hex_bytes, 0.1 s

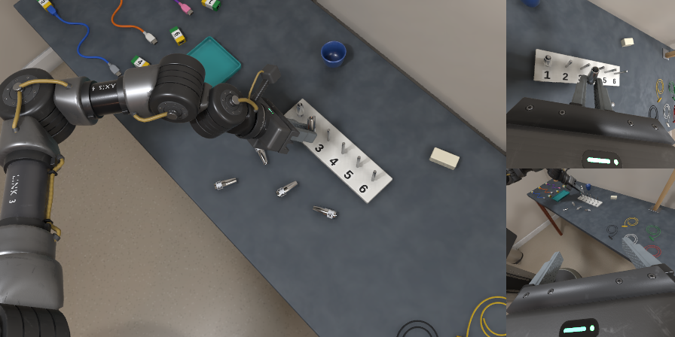R 40 715 -290, 0 50 86, 100 -5 3, 110. L -13 939 414, 66 74 11, 51 -34 -79, 15. Camera 1038, -11 93 34, 99 12 0

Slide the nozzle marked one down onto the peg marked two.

8008008008008008000008277DB8208A289A841EAD
